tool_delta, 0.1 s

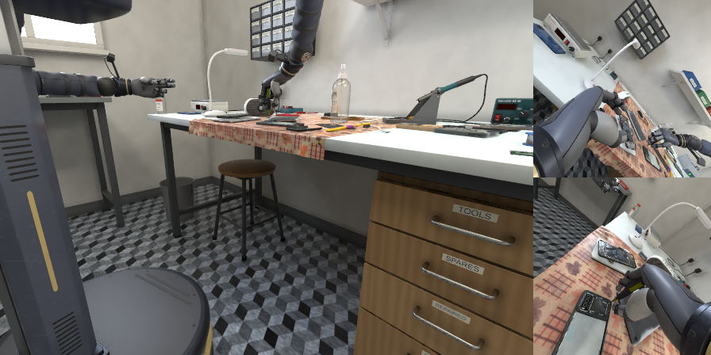R 9 40 1005, -9 99 12, -66 -15 73, 23, tips 15 28 124, 24 66 125, 6 66 126, -10 41 63, -22 39 57. L -383 -48 1109, 97 0 -24, -24 0 -97, 35, tips 15 -22 124, 24 -72 125, 6 -72 125, -10 -40 66, -22 -39 59. Base. Camera 856, 0 29 96, 100 0 0

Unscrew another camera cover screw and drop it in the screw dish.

R502497508501495537501t500500500i500500500m500500500r500500502l501500502 L499499501500500500499t500500500i500500500m500500500r500500500l500500499 B500500500
